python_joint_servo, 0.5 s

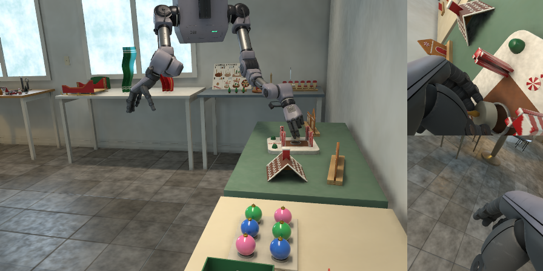R joints 40 5 57 -28 -106 119, 571 -423 1040, 17 -1 -99, -57 -82 -9, 96, tips 15 -12 123, 26 105 124, 5 106 125, -16 106 122, -40 102 103. L joints 26 -2 52 -2 -36 -28, 630 270 865, 13 29 -95, -92 39 -1, 28, tips 15 -23 124, 22 -68 126, 5 -65 125, -12 -43 56, -28 -40 51. Torso joints 703. Base. Camera 2006 -517 1299, -94 23 -26, 26 97 -5
right.servo_j([0.694, 0.093, 0.987, -0.490, -1.849, 2.074])
right.gripper.move(0.096)
right.move_thumb(0.015, -0.012, 0.123)
right.move_index(0.026, 0.105, 0.124)
right.move_middle(0.005, 0.106, 0.125)
right.move_ring(-0.016, 0.106, 0.122)
right.move_little(-0.040, 0.102, 0.103)
left.servo_j([0.452, -0.031, 0.900, -0.043, -0.632, -0.484])
left.gripper.move(0.028)
left.move_thumb(0.015, -0.023, 0.124)
left.move_index(0.022, -0.068, 0.126)
left.move_middle(0.005, -0.065, 0.125)
left.move_ring(-0.012, -0.043, 0.056)
left.move_little(-0.028, -0.040, 0.051)
torso.move(0.703)
base.move(0.000, 0.000, 0.000)

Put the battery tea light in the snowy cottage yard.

right.servo_j([0.696, 0.093, 0.984, -0.490, -1.848, 2.075])
left.servo_j([0.442, -0.033, 0.854, -0.070, -0.542, -0.470])
left.gripper.move(0.013)
left.move_thumb(0.016, -0.033, 0.122)
left.move_index(0.021, -0.059, 0.123)
left.move_middle(0.005, -0.063, 0.124)
left.move_little(-0.027, -0.039, 0.051)
